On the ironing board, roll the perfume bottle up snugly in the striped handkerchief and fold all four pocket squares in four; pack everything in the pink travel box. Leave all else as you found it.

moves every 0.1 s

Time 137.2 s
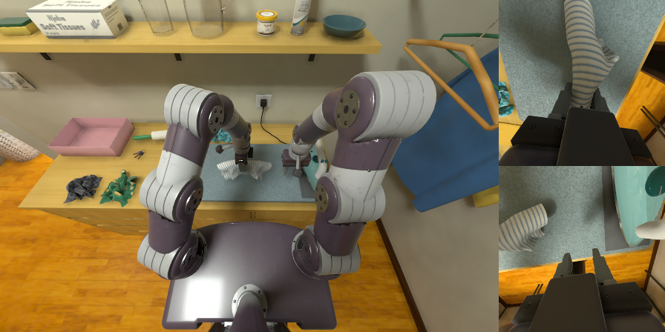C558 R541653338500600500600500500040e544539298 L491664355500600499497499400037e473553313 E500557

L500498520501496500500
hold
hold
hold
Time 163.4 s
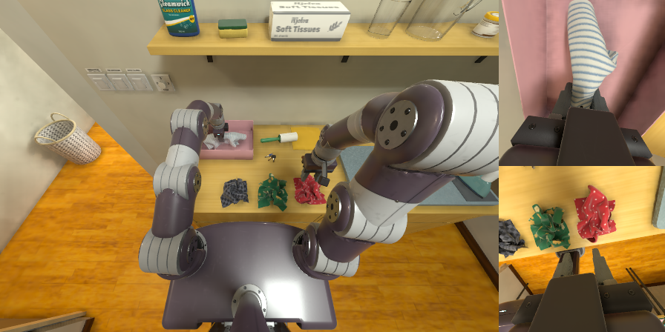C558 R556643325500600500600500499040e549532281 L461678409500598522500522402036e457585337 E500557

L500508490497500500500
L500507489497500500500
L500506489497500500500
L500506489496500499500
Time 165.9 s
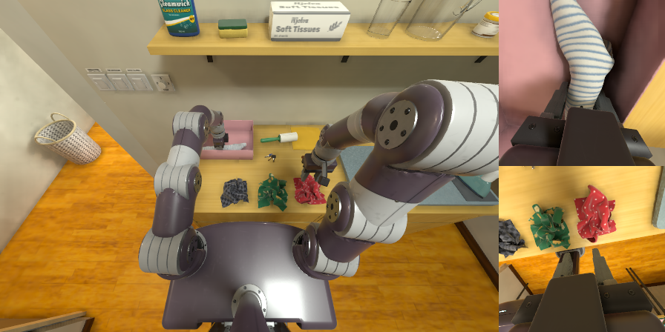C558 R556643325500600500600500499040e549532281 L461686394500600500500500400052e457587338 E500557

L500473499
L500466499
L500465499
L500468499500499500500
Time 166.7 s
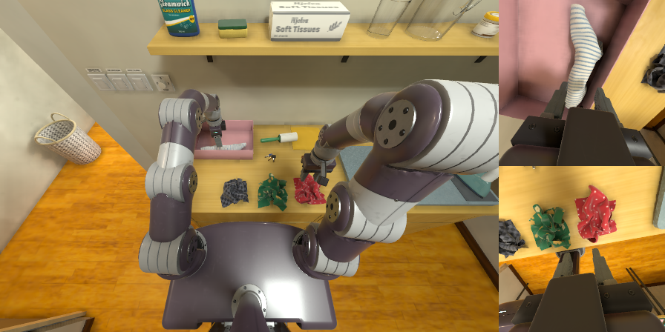C558 R555643326500600500600500499040e549532281 L460664391500600500518500402052e456572332 E500557

R493501501 L492484480500482500500
R492502502 L491486478499481500500
R490503502 L490488476499481500500
R489503503 L490490475499482500500
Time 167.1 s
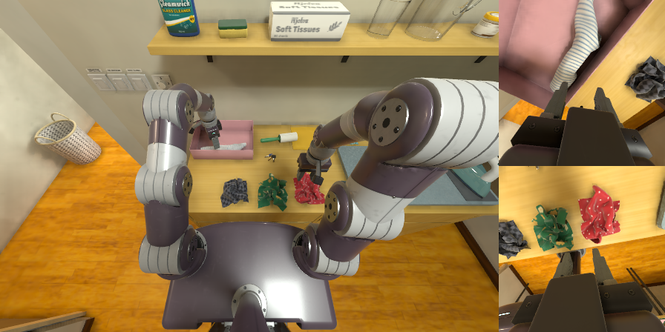C558 R552644327500600499600500499040e548533283 L456658383500600500545500411052e454562325 E500557

R488503504 L490492475499482500500
R487504505 L491495476499481500500
R485504505 L491497477500481500500
R484505505 L491499477500481500500
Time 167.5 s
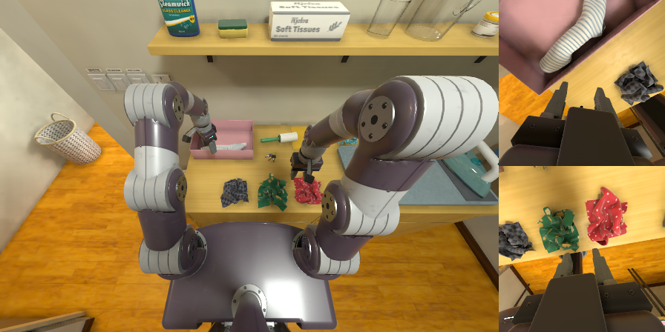C558 R546646329501600499600499499040e546534287 L452656373500600500568500427052e452555319 E500557

R483505505 L492499477499481500500
R482506506501499501500 L493499477499481500500
R481506507 L493499477500481501500
R480506506 L492500477500481501500
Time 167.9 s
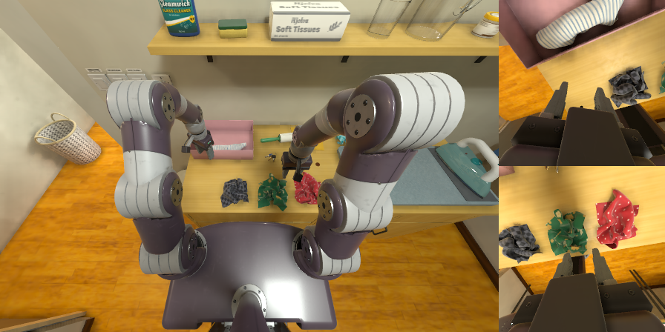C558 R538649332500600500600500500040e543536291 L449656363500600500586500449052e450550313 E500557

R479506507 L492501476499481500500
R478507508 L492501475499481500500
R477507508 L493502475500481500500
R477508508 L493502475500480500500
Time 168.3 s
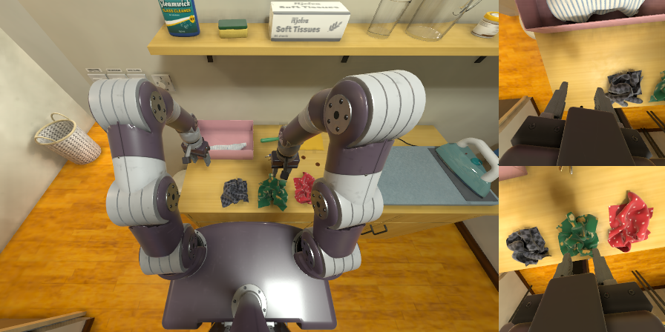C558 R529652336501600500600499499040e538538296 L446657353500600500597500475052e448547308 E500557

R476508508 L493503474499481500500
R477507508 L493503475499482500500
R486504504 L496502484500489500500
R496501501 L499500494
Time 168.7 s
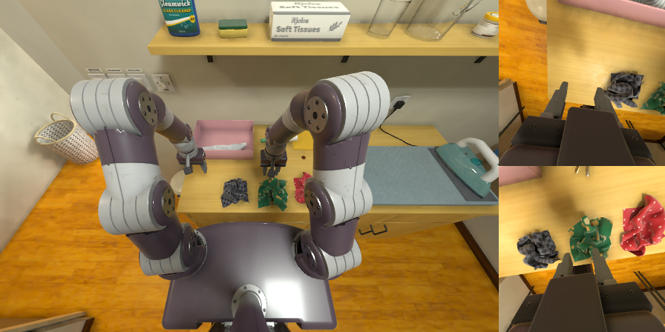C558 R520655339501600500600499500040e533541301 L443659344500600500600500500052e447544304 E500557

hold
hold
hold
hold
hold
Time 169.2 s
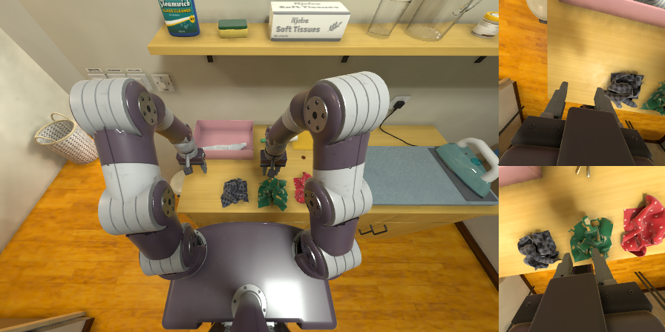C558 R520655339500600500600500500040e533541301 L443659344500600500600500500052e447544304 E500557

R501499499
hold
hold
hold
R493501493500497500500 L503499493500497500484
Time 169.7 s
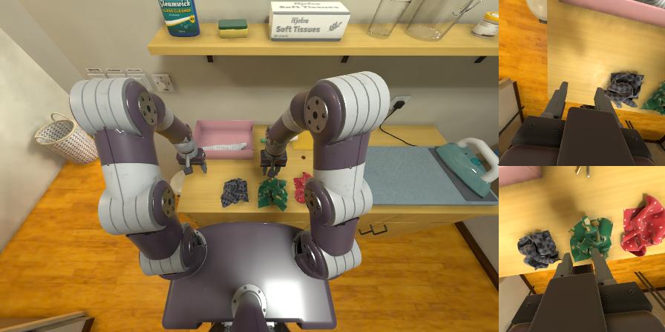C558 R521655339500600500600500500040e533541301 L443659344500600500600500499052e447544304 E500557

R486504488500494500500 L506499487500494500500
R484505485500492500500 L507498484500493500500
R484504486500492500500 L507498484500493500500
R484504486500493500500 L507499484500493500500
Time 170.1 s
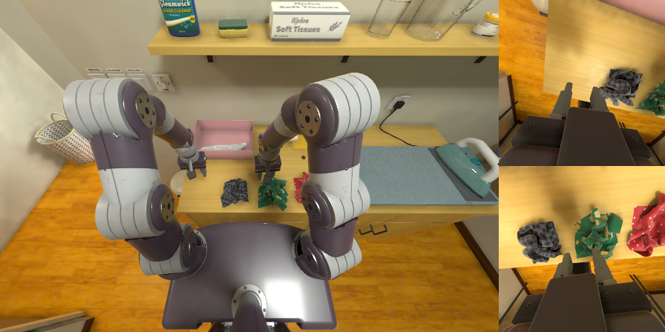C558 R514657334501600500600499510040e530541300 L446658338500600500600500509036e449542301 E500557

R484505486500493501500 L507499485500493500500
R484505485500492501500 L508499485500494500500
R484505485500492501500 L508499484500494500500
R484504486500493500500 L507499484500493500500
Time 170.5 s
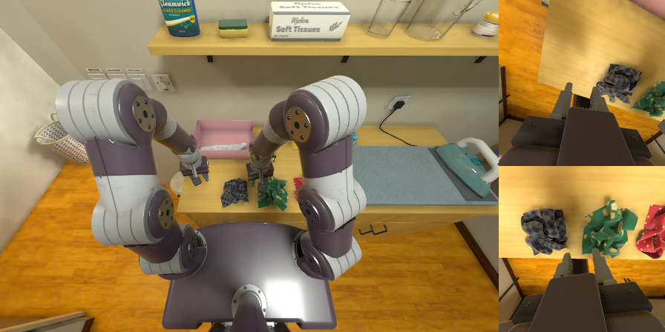C558 R507660328500600500598500521040e525542298 L448658332499600500598500519036e450541297 E500557

R484504486499493500500 L507499484499493500500
R484505486499493501500 L508498485499493499500
R484505486500493501500 L508498485500494499500
R484505486500492501500 L507499485500494500500
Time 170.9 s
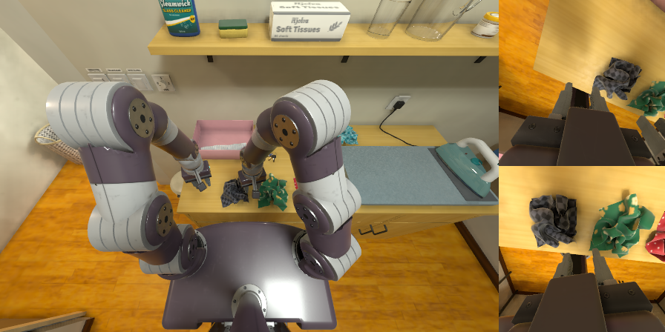C558 R500662323500600500595500531040e520543297 L451658326500600500596500529036e451539293 E500557

R485504486500493500500 L507499485500494500500
R491502491500496500500 L505499490500496500500
hold
hold
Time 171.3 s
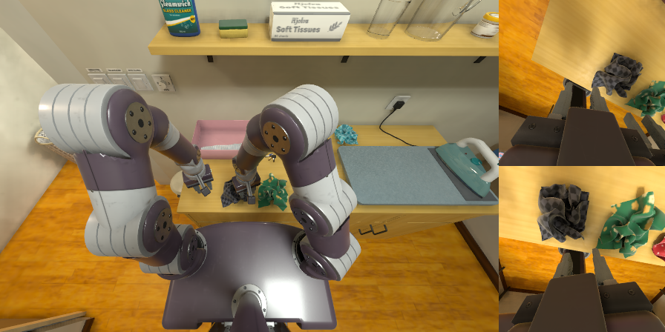C558 R496663319501600500593499538040e517544296 L453658322500600500594500534036e453538291 E500557

hold
hold
hold
L501499499
hold
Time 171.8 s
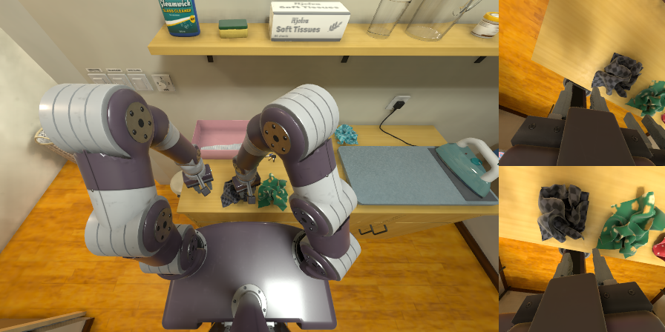C558 R496663319500600500593500537040e517544296 L453658322500600500594500534036e452538291 E500557

hold
R501500499
R501505499e500505500 L501504499e500505500
R500513499e500513500 L501512499e500513500
R500520499e500520501 L501520499e500520501
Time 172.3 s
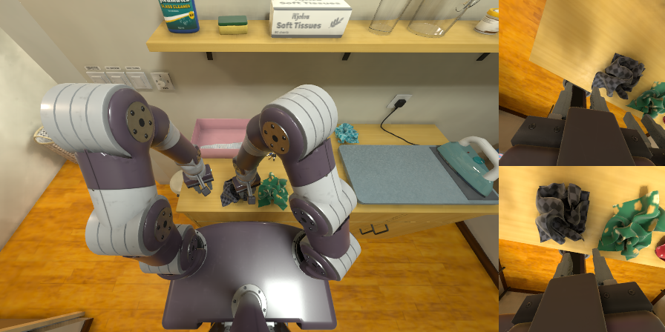C558 R496664319500600500593500537040e516543296 L453658322500600500594500534036e452537291 E500557

R501524499e499523502 L500524499e500523503
R501524499e498523503 L500525499e500524504
R501521499e499521502 L501522499e500521502
R500515499e502517498 L501515500e500517497
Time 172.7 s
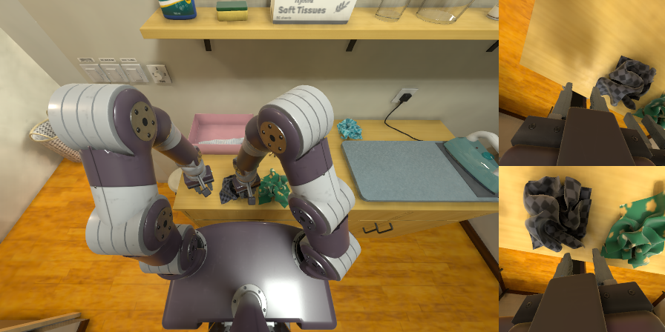C558 R496665319501600500593500537040e516544297 L453660322500600499594500534036e453538293 E500557

R500507499e504510496 Le500510493
R501501499
hold
hold
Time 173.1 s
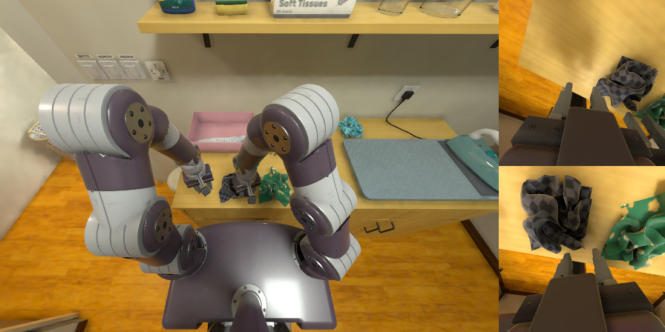C558 R496663319500600500593500537040e517544296 L453658322500600500594500534036e452538291 E500557

hold
R500506500
R500512500
R501514500
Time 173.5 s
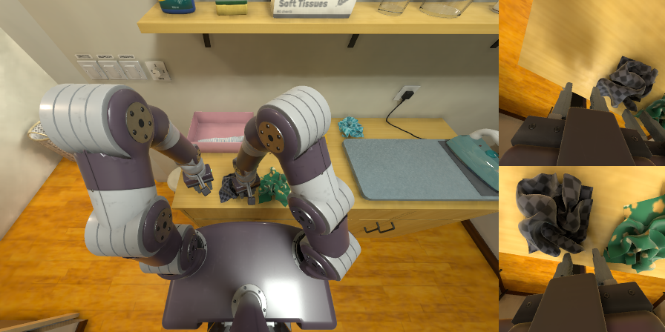C558 R496667320500600500593500537040e515546298 L453658322500600500594500534036e452538291 E500557

R501514500
R501514500
R501513501501500501500
R501513500
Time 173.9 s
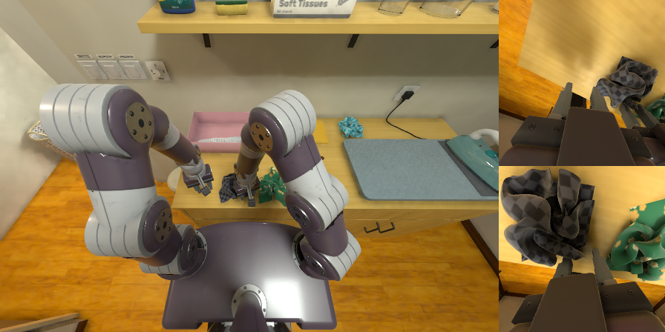C558 R496673320500600500593500537040e512550302 L453658322500600500594500534036e453538291 E500557

R501513500
R501508500
hold
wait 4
R500500500
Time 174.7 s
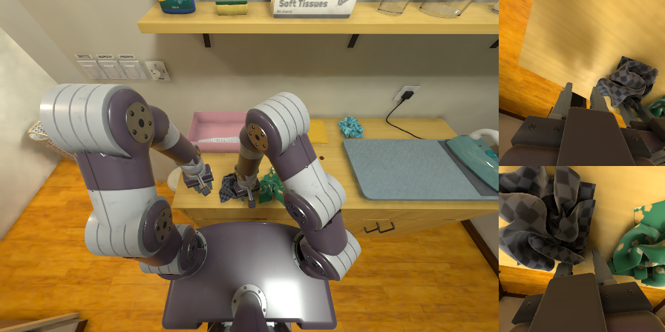C558 R496676320500600500593500537040e511552304 L453658322500600500594500534036e452538291 E500557

R500500500500500500492
hold
R500500499
hold
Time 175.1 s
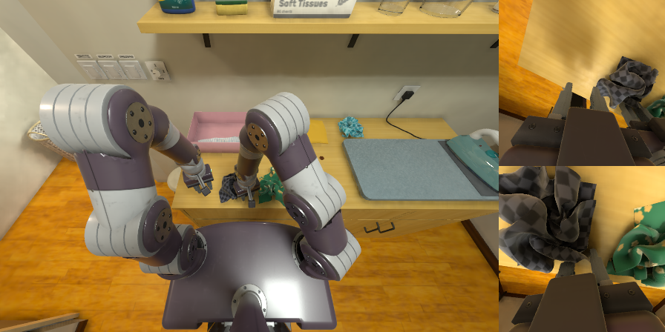C558 R496676320500600500593500537032e511552304 L453658322500600500594500534036e452538291 E500557

hold
hold
R501499499500500500505
hold
hold
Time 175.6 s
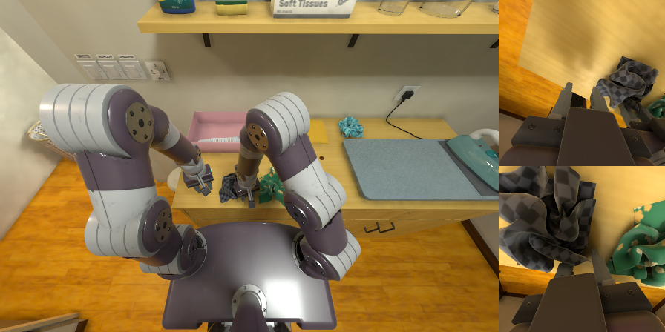C558 R496675320500600500593500537037e511552304 L453658322500600500594500534036e452538291 E500557

R500500500500500500497
hold
hold
R501500499
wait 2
R501501499
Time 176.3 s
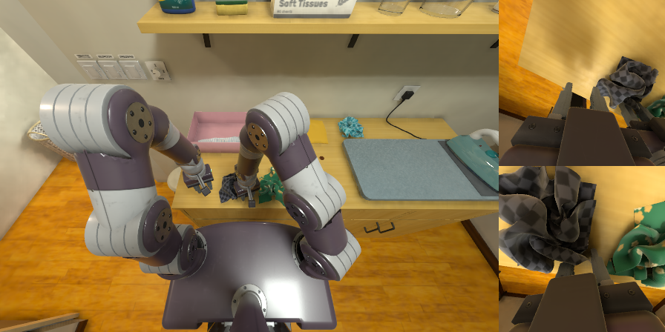C558 R496676321500600500593500537034e511552304 L453658322500600500594500534036e453538291 E500557

hold
R501499499
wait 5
R500499499500500500492
hold
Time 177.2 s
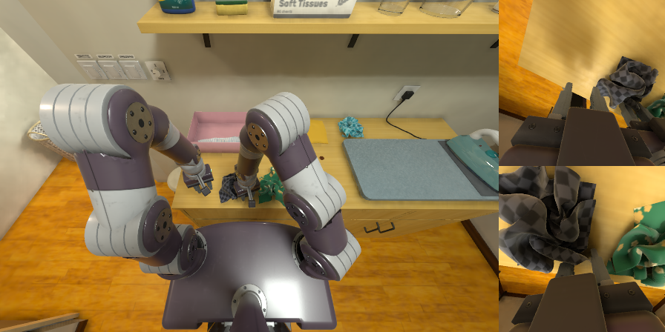C558 R496675320500600500593500537030e511552304 L453658322500600500594500534036e452538291 E500557

hold
R501499499
R501499499500500500491
hold
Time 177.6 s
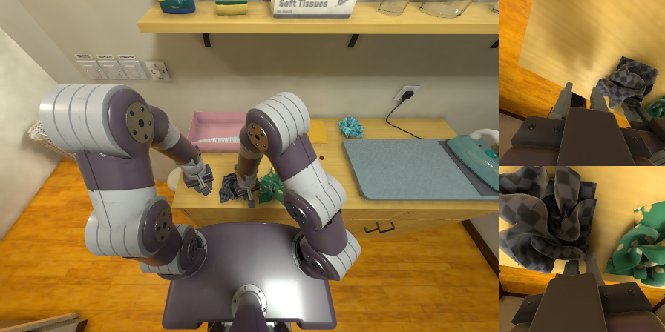C558 R496675320500600500593500537017e511552304 L453658322500600500594500534036e452538291 E500557

hold
hold
R501499499501500500493
hold
hold
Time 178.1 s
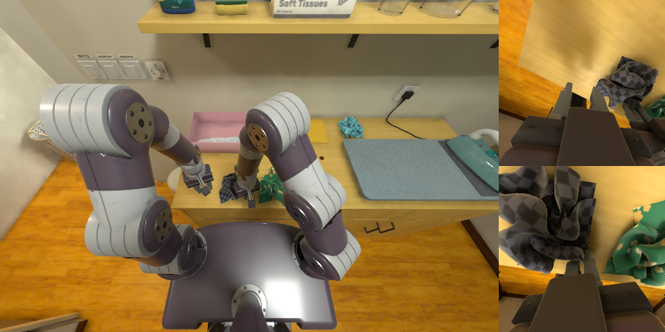C558 R496675320500600500593500538013e511552304 L453658322500600500594500534036e452538291 E500557

hold
R500500499500500500494
R500500499500500500494
R500500499500500500495
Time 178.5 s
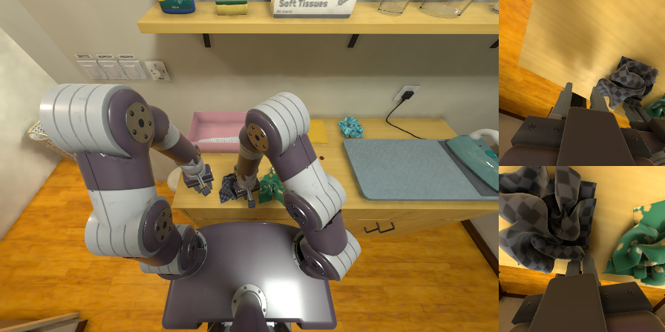C558 R496675320500600500593499537009e511552304 L453658322500600500594500534036e452538291 E500557

R501500499500500500495
hold
hold
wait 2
R503494499 L505501498500502500500
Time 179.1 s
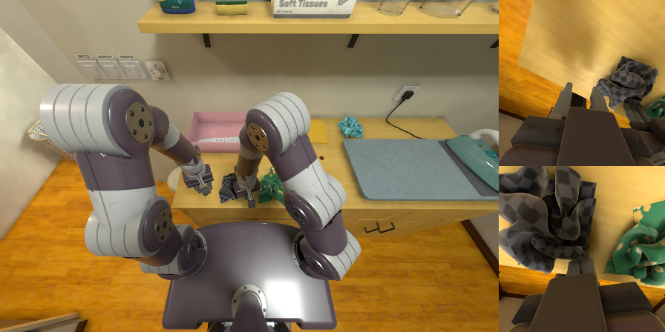C558 R496675320500600500593499538005e511552303 L454658322500600500594500534036e453538291 E500557

R505489499 L509504497500503500500
R507487498 L511505496500504500500
R507488498 L512505496501504500500
R508489497500503500500 L513505496501504500500
